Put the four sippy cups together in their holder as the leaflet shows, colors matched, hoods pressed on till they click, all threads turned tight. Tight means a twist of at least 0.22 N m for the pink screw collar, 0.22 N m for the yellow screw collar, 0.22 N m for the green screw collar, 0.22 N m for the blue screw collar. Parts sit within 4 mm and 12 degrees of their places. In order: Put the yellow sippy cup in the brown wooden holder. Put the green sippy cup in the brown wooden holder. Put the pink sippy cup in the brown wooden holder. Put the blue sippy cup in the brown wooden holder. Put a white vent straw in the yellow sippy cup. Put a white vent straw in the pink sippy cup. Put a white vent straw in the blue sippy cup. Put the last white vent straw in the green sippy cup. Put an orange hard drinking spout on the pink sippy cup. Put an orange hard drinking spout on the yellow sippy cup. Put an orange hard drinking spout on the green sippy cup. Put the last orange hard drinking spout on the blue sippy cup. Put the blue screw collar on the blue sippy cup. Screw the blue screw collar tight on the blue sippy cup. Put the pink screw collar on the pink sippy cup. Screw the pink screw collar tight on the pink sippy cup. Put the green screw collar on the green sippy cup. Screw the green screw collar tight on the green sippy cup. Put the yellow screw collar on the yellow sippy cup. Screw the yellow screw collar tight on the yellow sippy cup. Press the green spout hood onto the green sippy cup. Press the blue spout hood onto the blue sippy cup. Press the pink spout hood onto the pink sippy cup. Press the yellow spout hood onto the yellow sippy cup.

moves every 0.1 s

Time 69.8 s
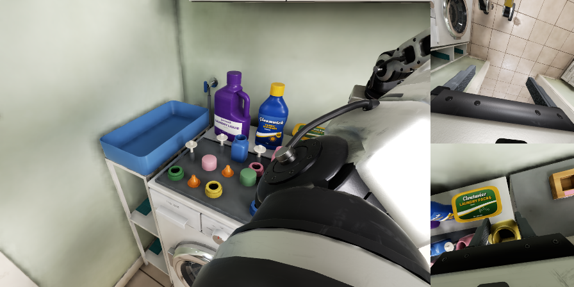C535 R609576382522589540587500451053e582493299 L409519233500600500455500411110e429476165 E437534

R552510512
R543522514
R529537512
R517541507
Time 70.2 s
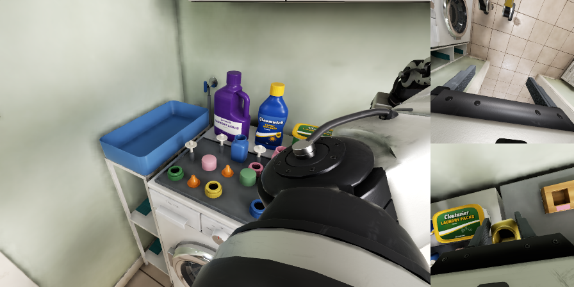C535 R628585387521589540587501451053e589510303 L409519233500600500455500411110e428476164 E437534

R509534504
R504521502
R501509501
hold
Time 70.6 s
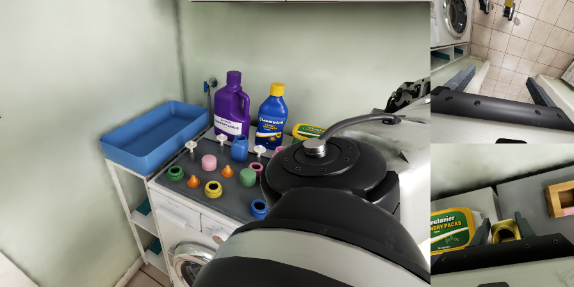C535 R630595388522589540587500451053e589517307 L409519233500600500455500411110e428476164 E437534

hold
B499500500
B491500504
B476500511
B461499517
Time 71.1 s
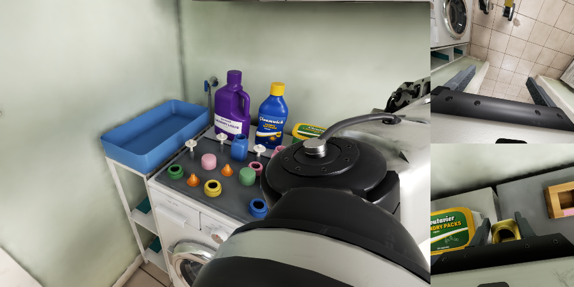C535 R631595388522589540587500451053e590517306 L409519233500600500455500411110e429476164 E437534

B450499521
R501500499 B447499523
B450499523
B459499519
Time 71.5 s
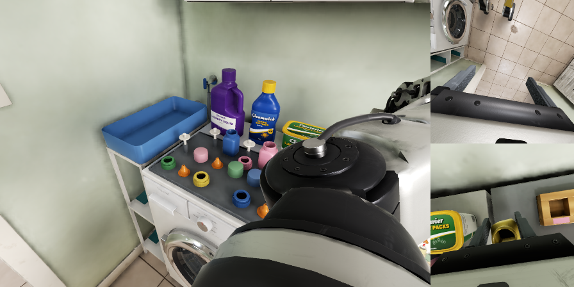C535 R630595388522589540587500451053e589517307 L409519233500600500455500411110e428476165 E437534

B473500512
B488500504
R498500501 B490500496
B478500490
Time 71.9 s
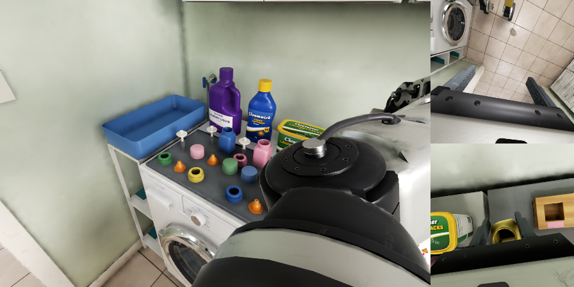C535 R630595388522589540587500451053e590517307 L409519233500600500455500411110e429476164 E437534

B461500485
B450501482
B446501480
B450501481
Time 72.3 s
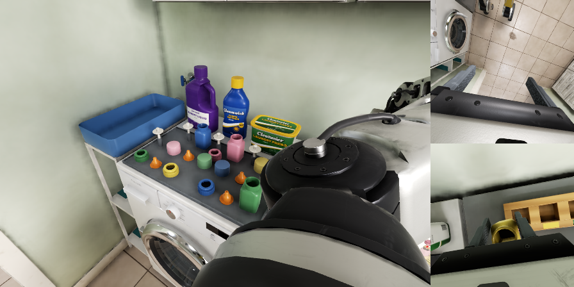C535 R630596388522589540587500451053e592517305 L409518233500600500455500411110e430476164 E437534

B460501485
B475500491
hold
hold
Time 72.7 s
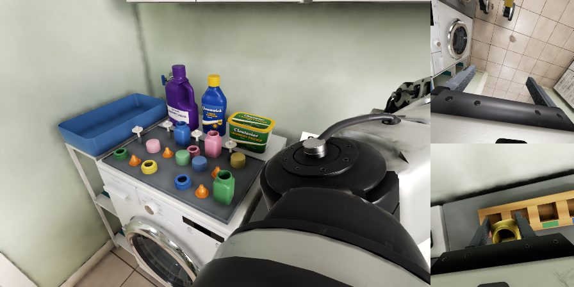C535 R630595388522589540587501451053e589517307 L409518233499600500455500411110e428476165 E437534

hold
hold
hold
hold
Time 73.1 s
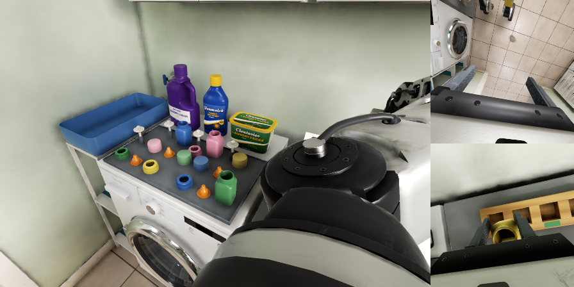C535 R630595388522589540587500451053e589517307 L409519233500600500455500411110e428476165 E437534

hold
hold
hold
R507506495500501500500
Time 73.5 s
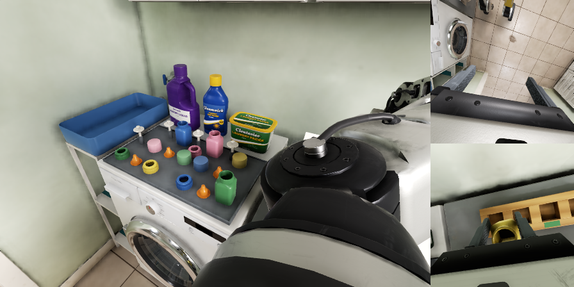C535 R630595388522589540587500451053e589517307 L409519233500600500455500411110e428476165 E437534

R513511492500502500500
R511512494
R504509497
R500506500
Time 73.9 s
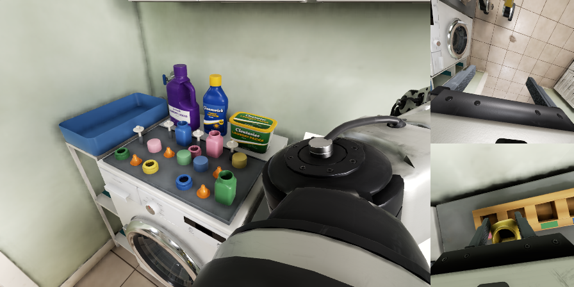C535 R634600386523589540586501450053e590521306 L409519233500600500455500411110e428476164 E437534

hold
R500501500
hold
hold
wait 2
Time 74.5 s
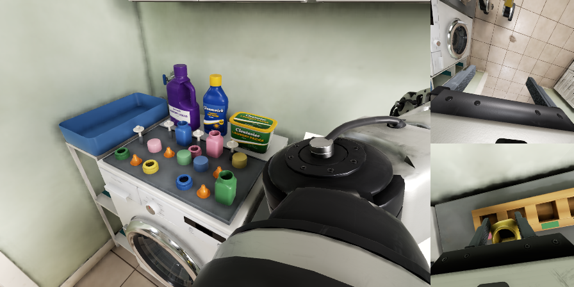C535 R634601386523589539586500450053e591521306 L409519233500600500455500411110e429476164 E437534

R507500500499501500500
R514501501499502499500
R520501501500503499500
R522501502500504500500
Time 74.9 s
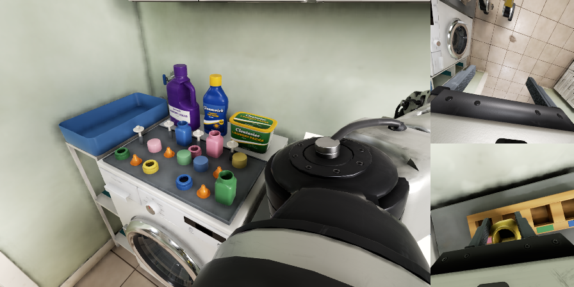C535 R640601386525589538585499447053e590525308 L409519233500600500455500411110e429476164 E437534

R520501501500503500500
R513502501500502500500
R508503500
R502505500
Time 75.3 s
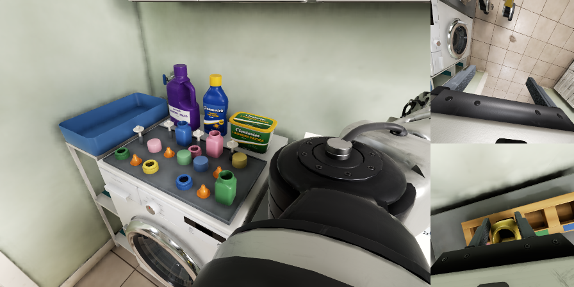C535 R645602387525589537583500445053e589531311 L409519233500600500455500411110e428476164 E437534

R500507500
R500510500
R500512500
R500512500
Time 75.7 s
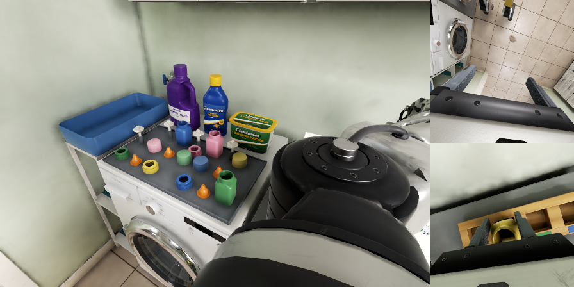C535 R645606387525589537583500444053e589534312 L409519233500600500455500411110e428476164 E437534

R500511500
R500509500
R499506500
R500502500
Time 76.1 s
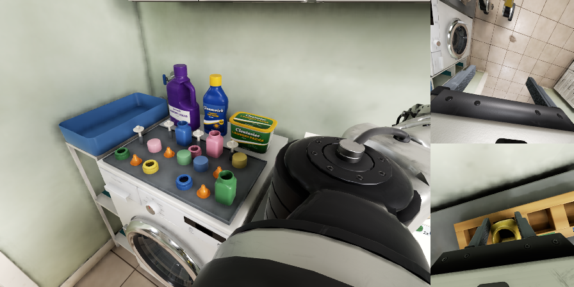C535 R645610387525589537583500445053e589537313 L409519233500600500455500411110e428476164 E437534

hold
hold
R500500500501500500512
R499500499
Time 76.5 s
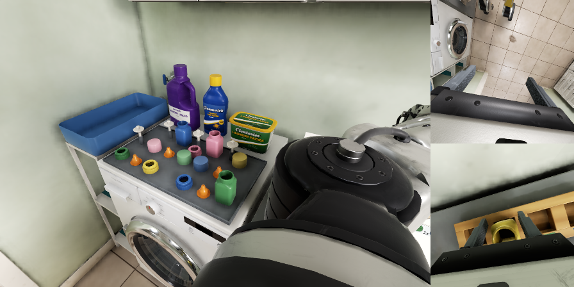C535 R645610387525589538583500445065e589537313 L409519233500600500455500411110e429476164 E437534

R496500493500499500500
R492501487500497500500
R491500484500496500500
R491500486500496501474
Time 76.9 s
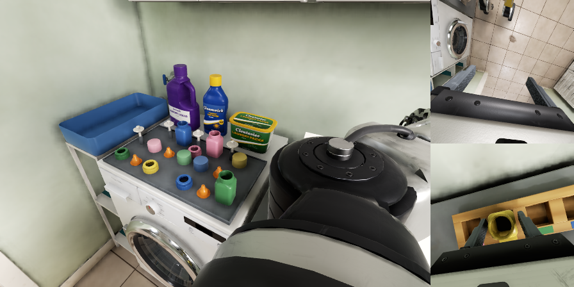C535 R642610381524589539585500448063e592532307 L409519233500600500455500411110e428476165 E437534

R494500492
R498501496500499500500
hold
hold
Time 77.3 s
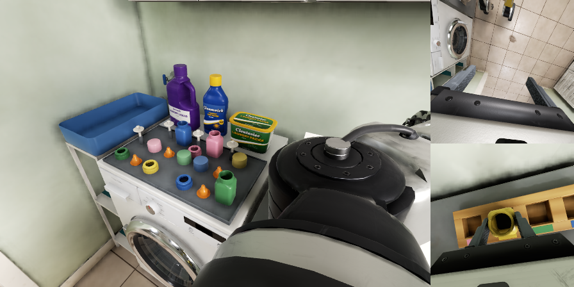C535 R642610381524588541586500450053e593530304 L409519233500600500455500411110e428476164 E437534

hold
R492502498
R486502498
R481502498
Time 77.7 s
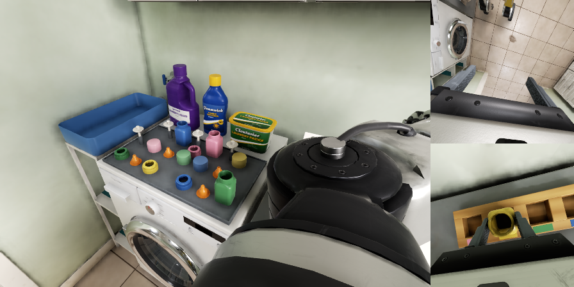C535 R640610380526587541586498449053e592528304 L409519233500600500455500411110e428476164 E437534

R476503500
R472504502
R468505505
R467506507
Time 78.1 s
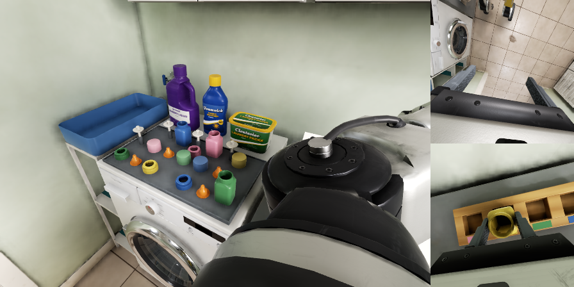C535 R633609380527588539586497449053e591521306 L409519233500600500455500411110e428476165 E437534

R471506507
R475506505
R474506505
R473506505
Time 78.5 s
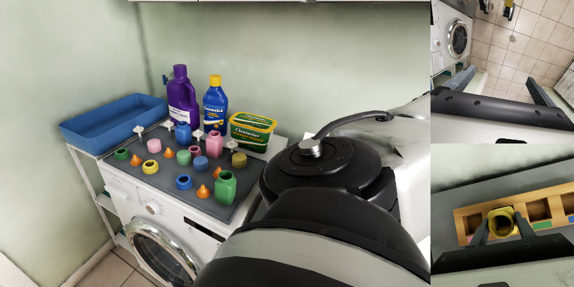C535 R627609381527588540586497449053e588516309 L409519233500600500455500411110e428476165 E437534

R472506506
R472506505e497497505
R472506505
R472506505
